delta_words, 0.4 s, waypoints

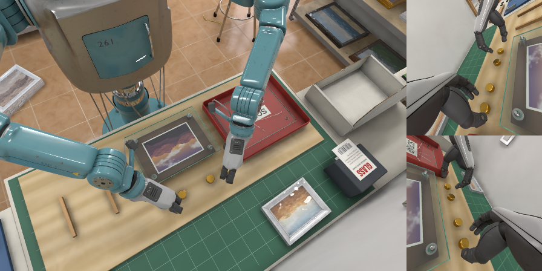R -65 716 151, 0 100 0, 93 0 -37, 43, tips 15 18 124, 23 76 126, 6 76 125. L 114 716 258, 0 100 0, 12 0 99, 42, tips 15 -19 124, 24 -75 125, 6 -76 125. Base. Camera 768, 6 89 45, 100 -6 0

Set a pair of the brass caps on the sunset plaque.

R down 27 near 1 tipaway 0 open 2t500499500i500501500m500501500 L down 27 away 2 tipaway 0 open 1t500501500i500500500m500499500 B500500500
